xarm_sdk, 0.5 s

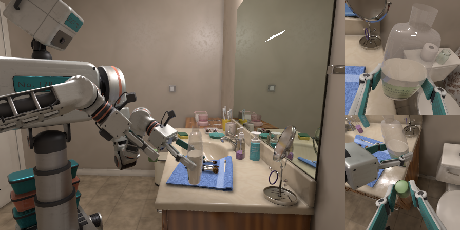R 506 191 215, 22 67 -71, 95 -31 0, 29. L 557 344 162, 80 33 -50, 38 -93 1, 79. Camera 1011 -158 428, -74 65 -15, 66 75 -1
right.set_servo_cartesian([506.1, 191.1, 214.9, -179.8, -44.7, 71.9])
right.set_gripper_position(174)
left.set_servo_cartesian([557.3, 344.2, 161.6, 179.4, -59.9, 22.8])
left.set_gripper_position(467)

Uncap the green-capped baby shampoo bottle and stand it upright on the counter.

right.set_servo_cartesian([466.7, 290.7, 125.7, -180.0, -45.1, 71.5])
right.set_gripper_position(141)
left.set_servo_cartesian([552.3, 490.6, 170.2, 179.8, -60.1, 39.2])
left.set_gripper_position(413)
